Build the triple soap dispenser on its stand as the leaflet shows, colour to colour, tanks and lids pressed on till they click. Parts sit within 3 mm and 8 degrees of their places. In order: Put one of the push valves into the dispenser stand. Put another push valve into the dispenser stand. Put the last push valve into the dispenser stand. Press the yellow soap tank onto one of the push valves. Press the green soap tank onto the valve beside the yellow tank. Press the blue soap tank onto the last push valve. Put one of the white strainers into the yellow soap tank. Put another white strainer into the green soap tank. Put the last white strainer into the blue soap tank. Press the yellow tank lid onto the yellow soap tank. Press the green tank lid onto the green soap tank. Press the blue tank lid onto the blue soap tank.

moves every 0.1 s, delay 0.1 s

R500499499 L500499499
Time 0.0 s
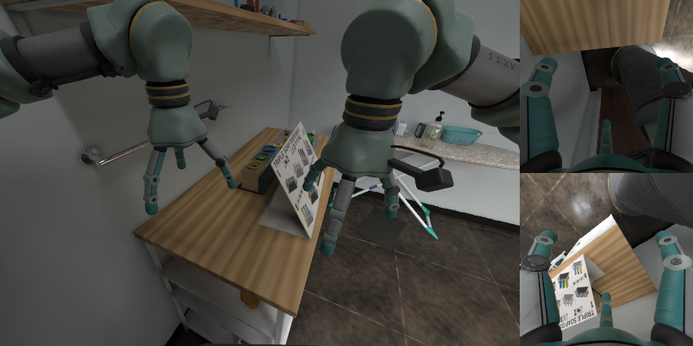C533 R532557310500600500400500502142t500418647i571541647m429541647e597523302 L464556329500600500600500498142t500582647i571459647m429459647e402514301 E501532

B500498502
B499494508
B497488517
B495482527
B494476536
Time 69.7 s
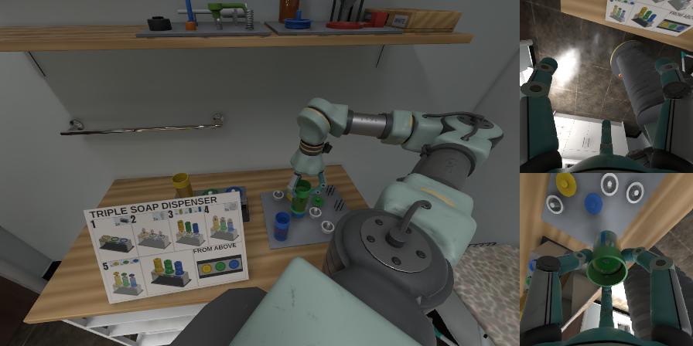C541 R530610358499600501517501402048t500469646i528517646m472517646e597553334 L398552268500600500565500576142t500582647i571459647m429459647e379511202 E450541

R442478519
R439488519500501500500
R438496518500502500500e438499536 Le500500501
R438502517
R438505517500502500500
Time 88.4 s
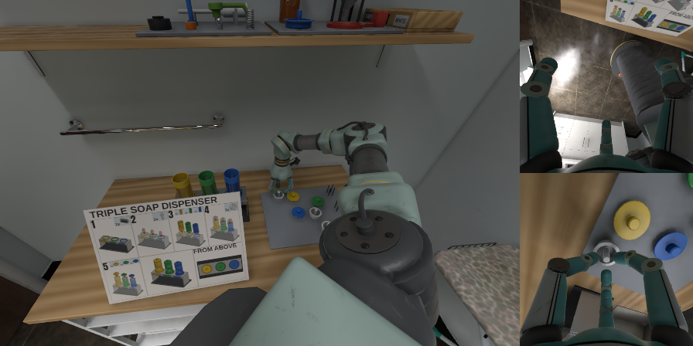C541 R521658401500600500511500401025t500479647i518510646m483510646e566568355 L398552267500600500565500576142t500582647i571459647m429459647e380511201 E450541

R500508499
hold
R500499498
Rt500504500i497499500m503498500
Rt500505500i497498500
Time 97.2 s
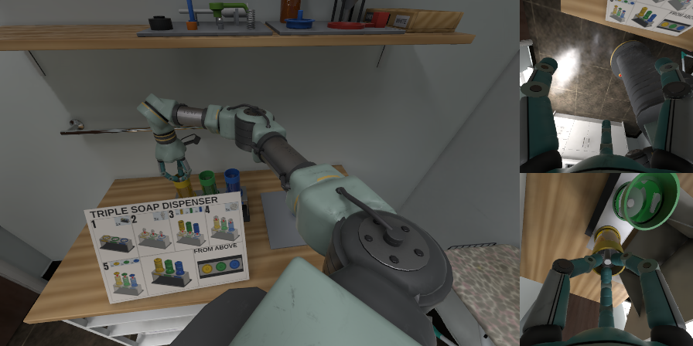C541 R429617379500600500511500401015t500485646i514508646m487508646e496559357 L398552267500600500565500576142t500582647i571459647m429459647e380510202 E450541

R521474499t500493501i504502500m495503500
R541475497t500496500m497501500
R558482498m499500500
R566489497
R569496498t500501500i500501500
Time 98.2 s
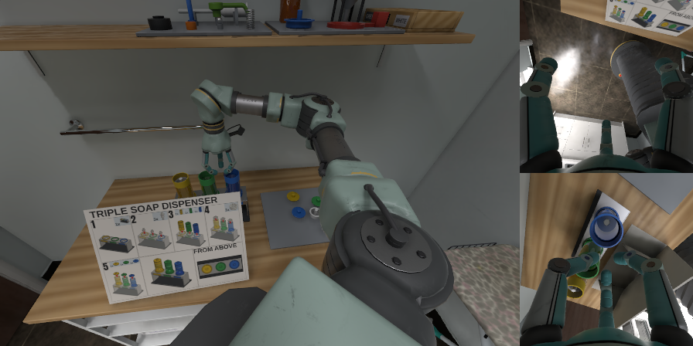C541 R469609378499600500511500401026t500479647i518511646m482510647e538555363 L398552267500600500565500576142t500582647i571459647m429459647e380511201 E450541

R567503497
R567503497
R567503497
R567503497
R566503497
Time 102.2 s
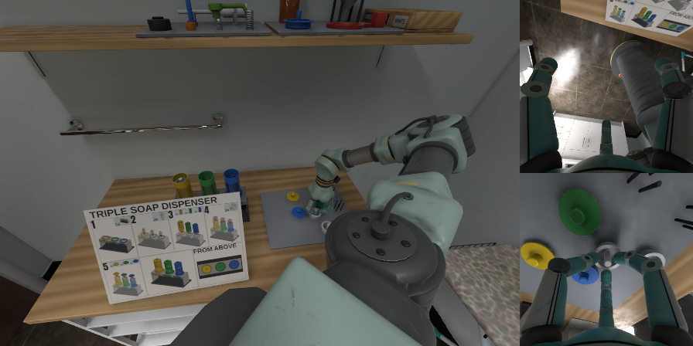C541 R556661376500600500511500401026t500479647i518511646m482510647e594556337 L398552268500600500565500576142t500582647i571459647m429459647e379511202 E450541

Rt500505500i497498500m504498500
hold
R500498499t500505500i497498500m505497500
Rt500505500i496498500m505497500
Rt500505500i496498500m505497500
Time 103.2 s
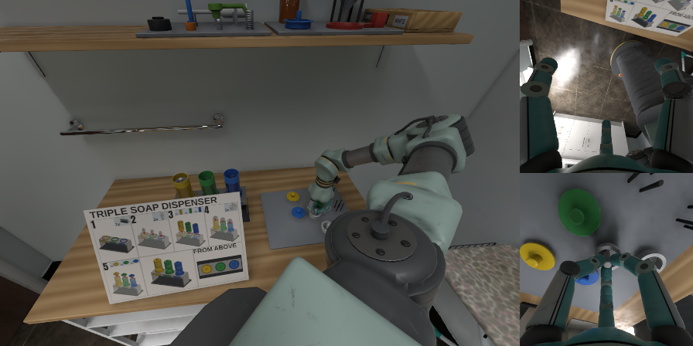C541 R556661376500600500511500401009t500489648i512508647m490506648e593556338 L398552268500600500565500576142t500582647i571459647m429459647e379511202 E450541

Rt500517490i480488486m520488485
Rt500516491i481489487m519489487
hold
hold
R500488498
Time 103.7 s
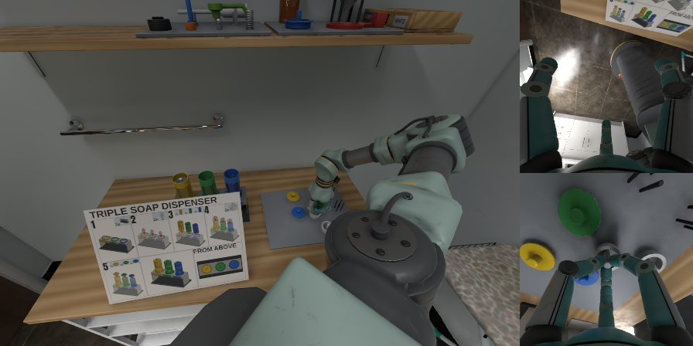C541 R556661376500600500511500401006t500490646i511507646m491505646e593556338 L398552268500600500565500576142t500582647i571459647m429459647e379511202 E450541

R500477498
R498459499
R496447499e516494484
R490437499e513494484
R484435499e508495490
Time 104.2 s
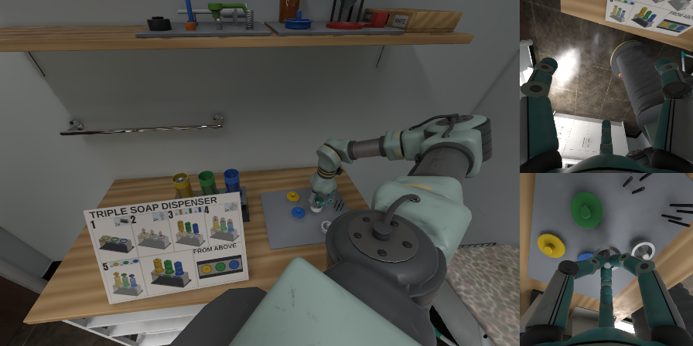C541 R555647376500600500511500401006t500490646i511507646m491505646e598553333 L398552268500600500565500576142t500582647i571459647m429459647e379511202 E450541

R475437499e500497500
R468441500
R459447501
R454452501
R447460501
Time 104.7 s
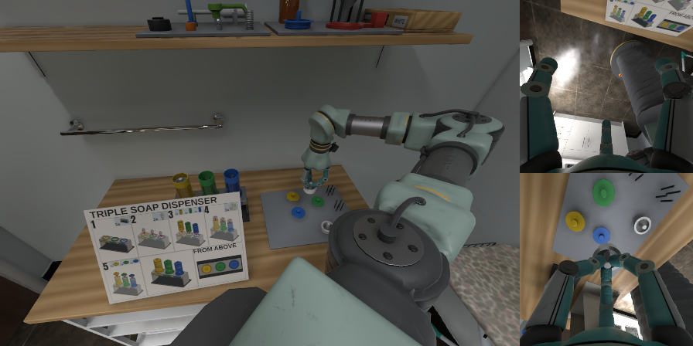C541 R543622377500600500511500401006t500490646i511507646m491505646e598552332 L398552268500600500565500576142t500582647i571459647m429459647e379511202 E450541

R443466501
R439473500
R437478501
R435483501
R434486501
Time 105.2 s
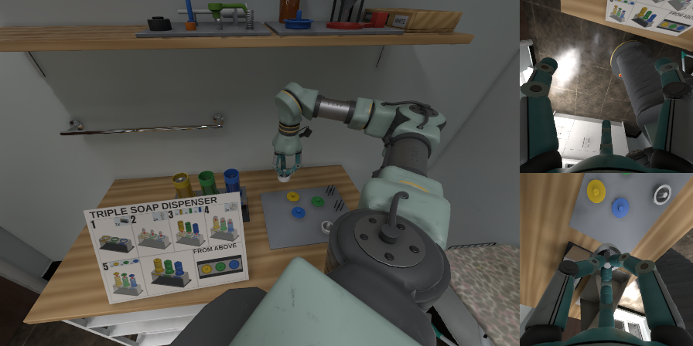C541 R517609378500600500511500401006t500490646i511507646m491505646e583554346 L398552268500600500565500576142t500582647i571459647m429459647e379511202 E450541

R434487501
R435487501
R435488501
R435489501
R434490501
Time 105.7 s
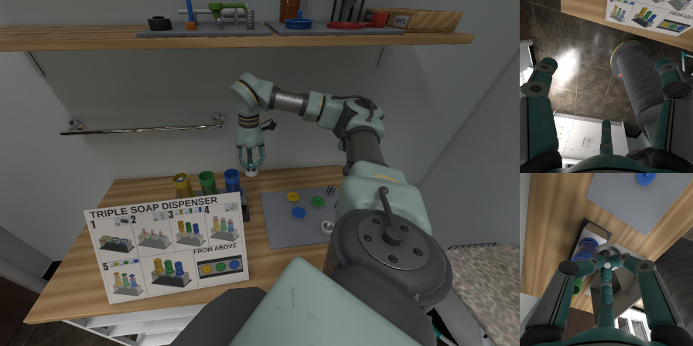C541 R488604379500600500511500401006t500490646i511507646m491505646e558555359 L398552267500600500565500576142t500582647i571459647m429459647e380511201 E450541

R435491501
R437494500
R441497500
R450501500
R460504500
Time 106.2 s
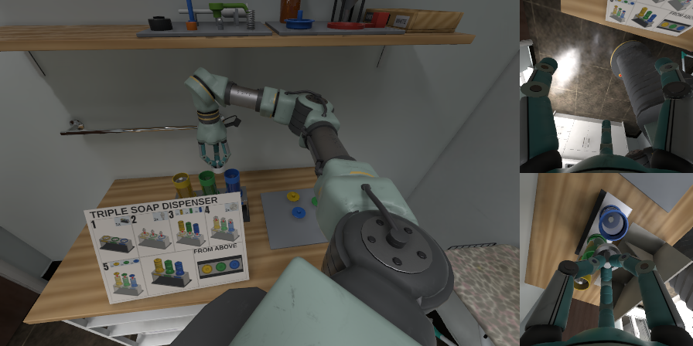C541 R461602381500600499511499401006t500490646i511507646m491505646e531554363 L398552267500600500565500576142t500582647i571459647m429459647e380511201 E450541

R473507500
R484508499
R493506499
R498504499
hold
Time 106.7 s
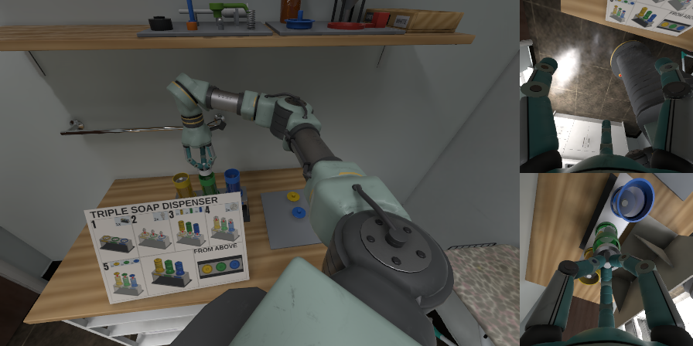C541 R451605381500600500511500401006t500490646i511507646m491505646e519556363 L398552267500600500565500576142t500582647i571459647m429459647e380511201 E450541

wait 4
R501499498
hold
Ri482488488m519491488
hold
hold
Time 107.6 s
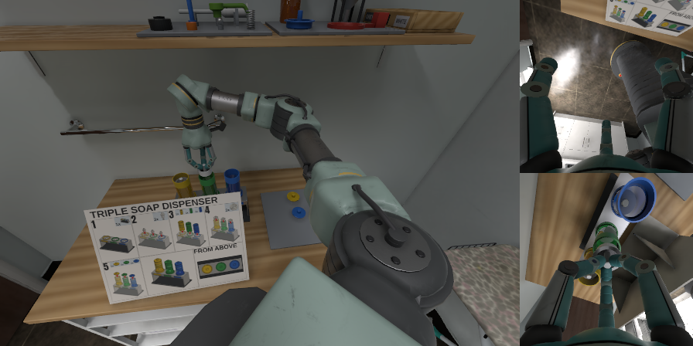C541 R451606381500600500511500401006t500490646i511507646m491505646e519556363 L398552267500600500565500576142t500582647i571459647m429459647e380511201 E450541

R501503498
R501508499
R501513499
R500516499
R500516499
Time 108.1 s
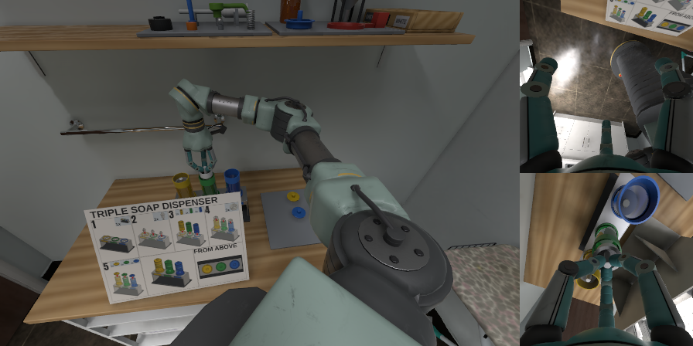C541 R451610381500600500511500401006t500490646i511506646m491505646e519558363 L398552267500600500565500576142t500582647i571459647m429459647e380511202 E450541

R500516498
R500513498
R501511498
R501508498
R501505499
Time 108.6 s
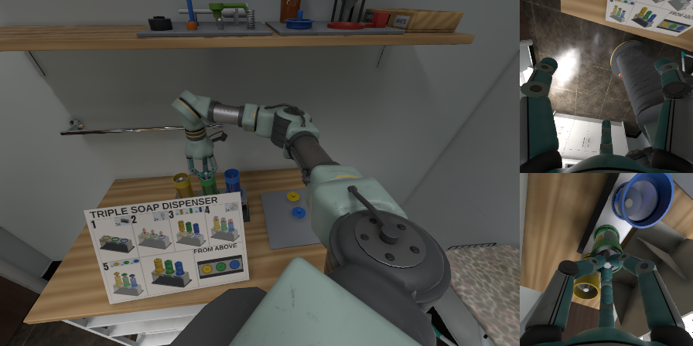C541 R451616381500600500511500401006t500490646i511506646m491505646e519562362 L398552267500600500565500576142t500582647i571459647m429459647e380511201 E450541

hold
hold
R500499498t501515491i481489487m518490488
hold
hold
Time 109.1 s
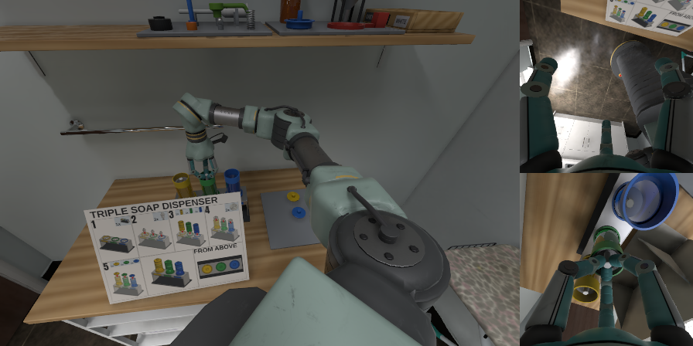C541 R451618381500600500511500401006t500490646i511507646m491505646e520563362 L398552267500600500565500576142t500582647i571459647m429459647e380511201 E450541

Rt500508496i490494494m509495494
Rt500500501i500499500m501500500
Rt500498500i501500500m499501500
Rt500497500i502501500m498501500
Rt500497499i503502499m497502499
hold
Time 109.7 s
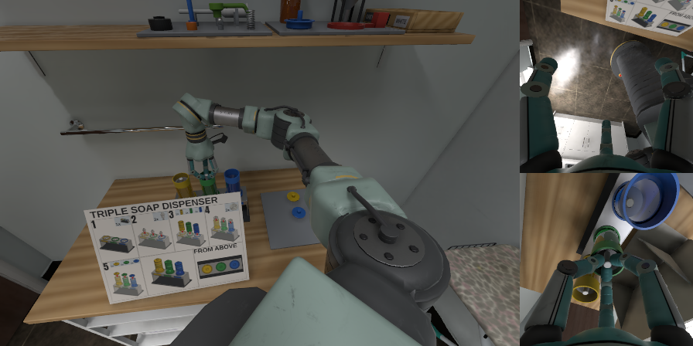C541 R451618381500600500511500401010t500488647i513507646m489506647e519563362 L398552267500600500565500576142t500582647i571459647m429459647e380511201 E450541

hold
Ri502501501
Ri502501501m499501501
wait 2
R501489498i503501501
R504480498t500495500i507504501m494503501
R517470496t500494501m494503501
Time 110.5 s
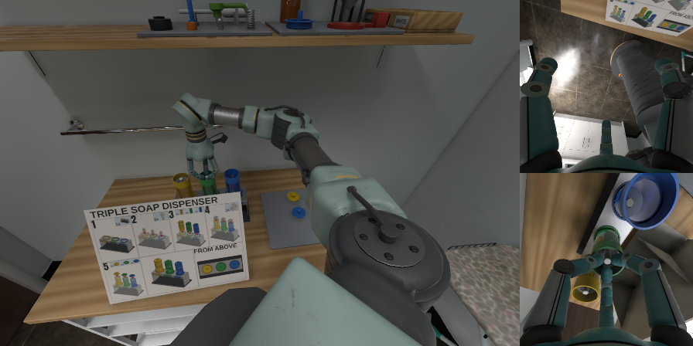C541 R451617381500600500511500401015t500486646i515509645m488508646e519563362 L398552267500600500565500576142t500582647i571459647m429459647e380511201 E450541

R533469493i501501501
R550477489
R560489487t500499500
R564500486
R565506487t500499500
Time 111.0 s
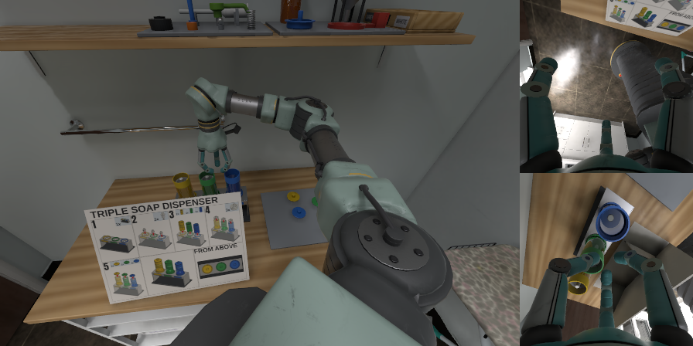C541 R466607379500600500511501401026t500480647i519511647m482511647e535557363 L398552267500600500565500576142t500582647i571459647m429459647e380511202 E450541

R563509487
R563512487
R563513486
R563514486
R563514486
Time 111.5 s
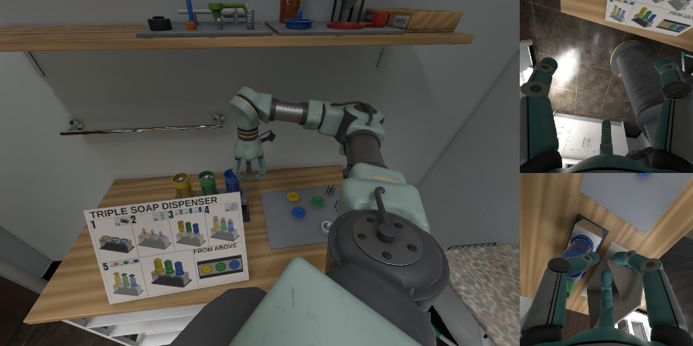C541 R493612373499600500511500401026t500479647i518511647m482511647e562558357 L398552267500600500565500576142t500582647i571459647m429459647e380511201 E450541

R563514486
R563514487
R563514487
R562515487e547485463
R562516486
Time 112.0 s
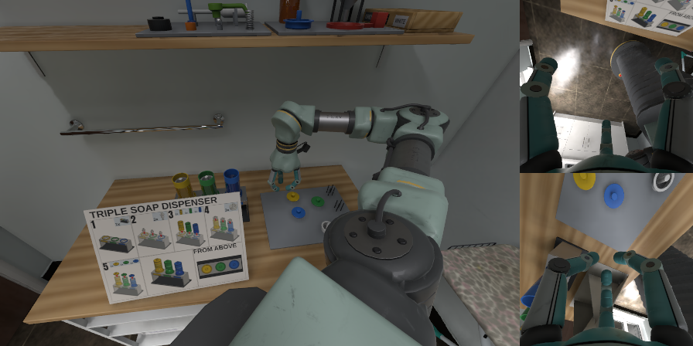C541 R521619368500600500511500401026t500479647i518510647m482511647e587553344 L398552268500600500565500576142t500582647i571459647m429459647e379511202 E450541

R560519486
R560523487
R557528488
R555532489
R548537490e514499479
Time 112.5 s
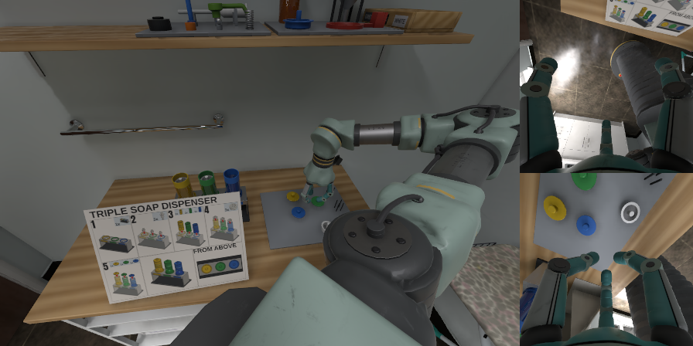C541 R547628363500600500511500401026t500479647i518510647m482511647e603546326 L398552268500600500565500576142t500582647i571459647m429459647e379511202 E450541

R541541491
R529542493
R520538495
R511530497
R506521497
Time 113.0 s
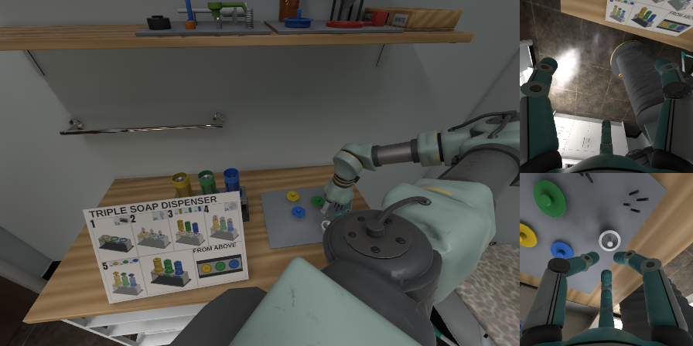C541 R563645360500600500511500401026t500479647i518511647m482511647e607546321 L398552268500600500565500576142t500582647i571459647m429459647e379510202 E450541

R502513498
R500508498
hold
R500501499
hold
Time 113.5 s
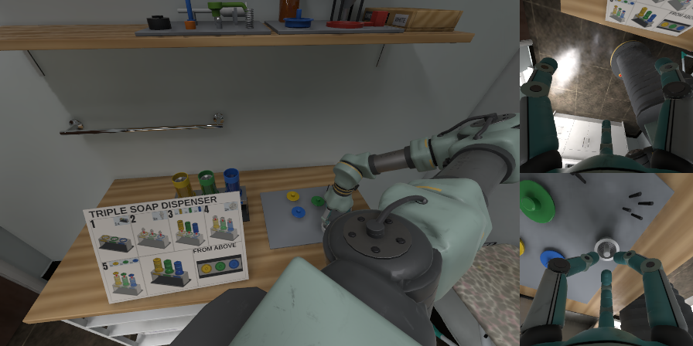C541 R565653359500600500511500401026t500479647i518511647m482511647e605548323 L398552268500600500565500576142t500582647i571459647m429459647e379510202 E450541

hold
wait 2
R500502498
R500507498
R500513498
R500515499
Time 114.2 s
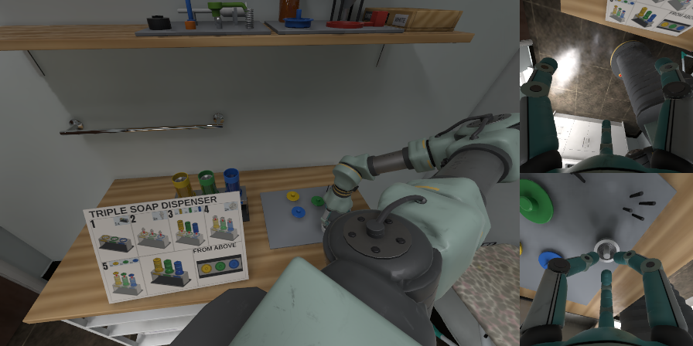C541 R565654359500600500511500401026t500479647i518511647m482511647e605549324 L398552268500600500565500576142t500582647i571459647m429459647e379510202 E450541

R500515499
R500512499
R500507498
R501503498
hold
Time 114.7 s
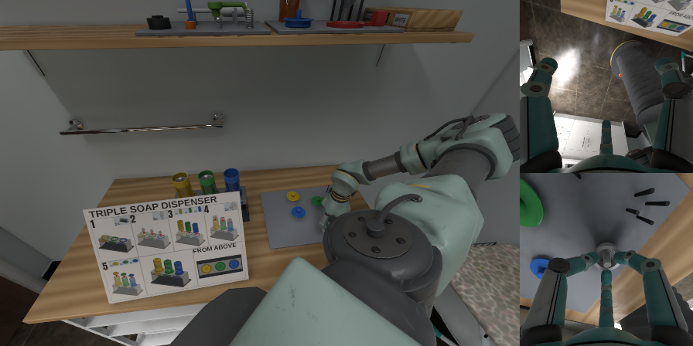C541 R565660359500600500511500401026t500479647i518511647m482511647e603551327 L398552268500600500565500576142t500582647i571459647m429459647e379510202 E450541

Rt500505500i496498500m504497500
Ri495497500m505497500
Rt500506500m505497500
Rt500506500i495497500m505497500
Rt500505500i495497500m505497500
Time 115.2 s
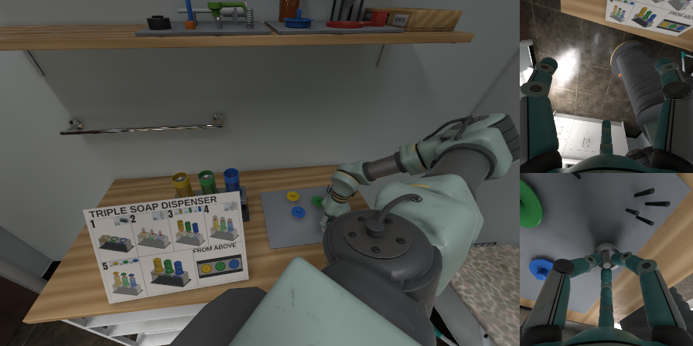C541 R565661359500600500511500401015t500485647i514508647m486508647e603551327 L398552268500600500565500576142t500582647i571459647m429459647e379510202 E450541

Rt500506500i495497500m505497500
Rm506497499
Rt500506497i492495495m508495495
Rt500512492i484491489m516491489
Rt500516489i478487484m521488484
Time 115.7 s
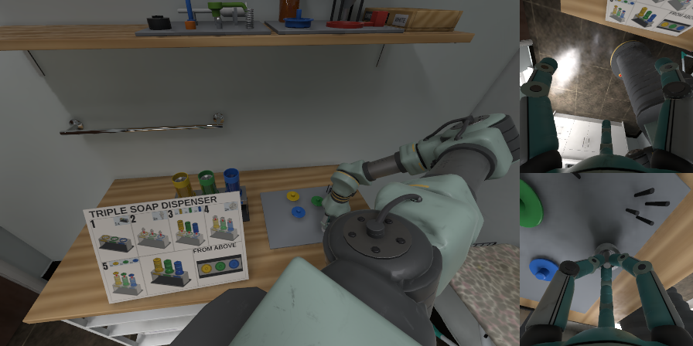C541 R565661359500600500511500401008t500489647i511506647m490506647e603551327 L398552268500600500565500576142t500582647i571459647m429459647e379510202 E450541

Ri480488486m520489486
Rt500515491
Rt500515492
hold
hold
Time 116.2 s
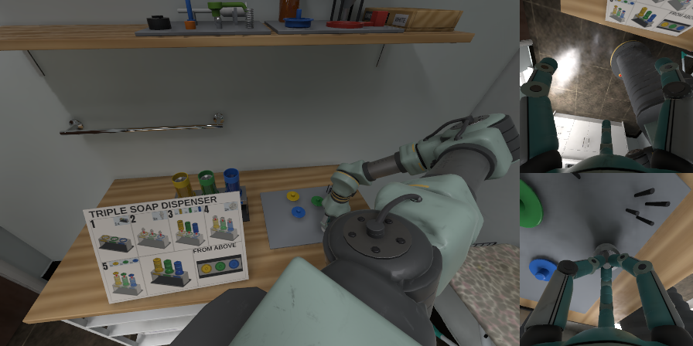C541 R565661359500600500511500401006t500489646i510506647m491505646e603551327 L398552268500600500565500576142t500582647i571459647m429459647e379510202 E450541

R499488499
R497477499e507495491
R488462502e508493489
R477453505e504493494
R463451508e496497505
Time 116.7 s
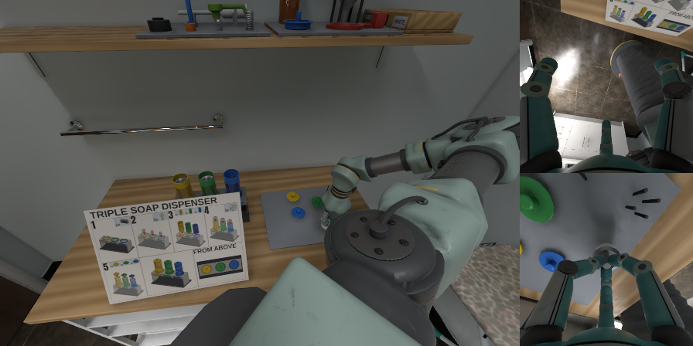C541 R563654360500600500511500401006t500489646i510506647m491505646e605551324 L398553268500600500565500576142t500582647i571459647m429459647e379511202 E450541

R455453510
R450456512
R448458513
R446461513
R445463513
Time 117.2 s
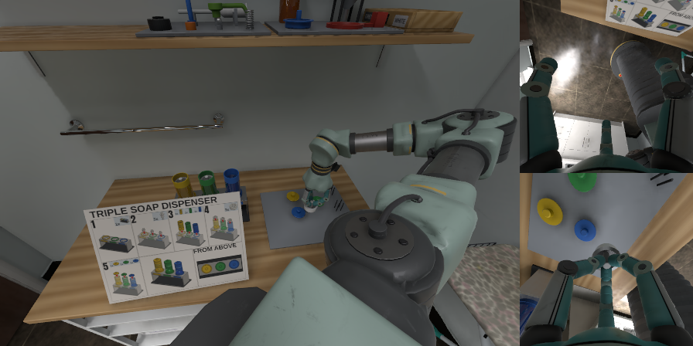C541 R543633365500600500511500401006t500489646i510505647m491505646e601549330 L398552268500600500565500576142t500582647i571459647m429459647e379511202 E450541

R444464513
R443465514
R442465514
R442466514
R443467514
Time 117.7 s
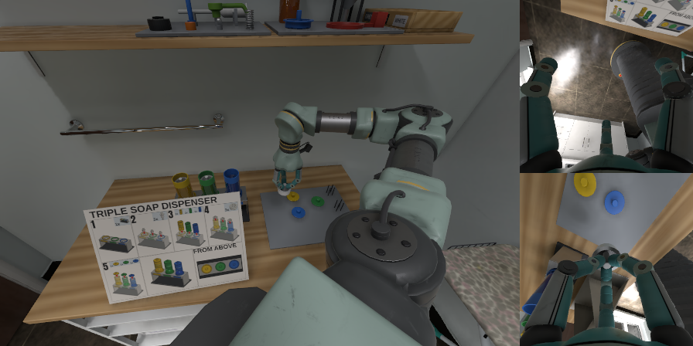C541 R518618372500600500511500401006t500489646i510505647m491505646e586554344 L398552268500600500565500576142t500582647i571459647m429459647e379511202 E450541

R443468514e445503531
R442469514e442497529
R441470513
R442474513
R444479513
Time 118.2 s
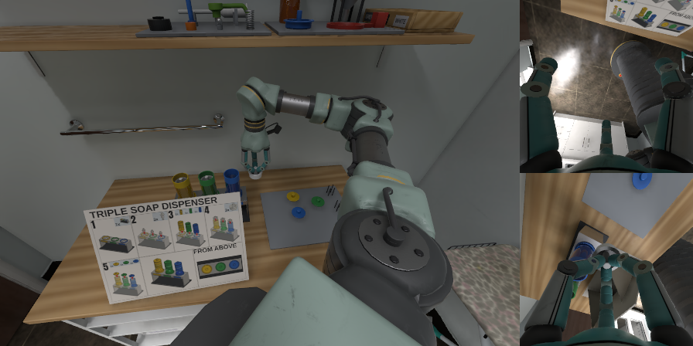C541 R493606379500600500511500401006t500489646i510505647m491505646e563555357 L398552267500600500565500576142t500582647i571459647m429459647e380511202 E450541

R451489512
R459498509
R473506505
R485509502
R495509500
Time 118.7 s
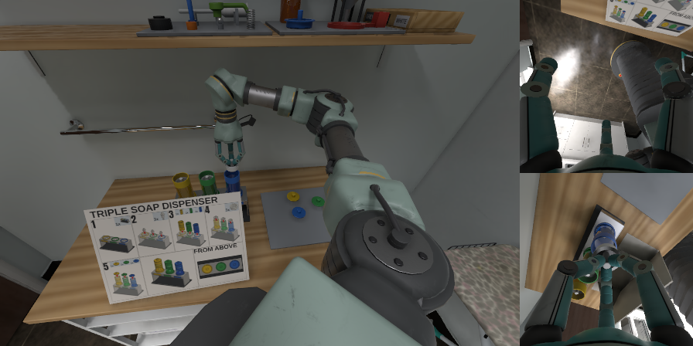C541 R475603384500600499511499401006t500489646i510505647m491505646e542553362 L398552267500600500565500576142t500582647i571459647m429459647e380510201 E450541

R499506499
hold
hold
hold
R500503499i479489486m519488487
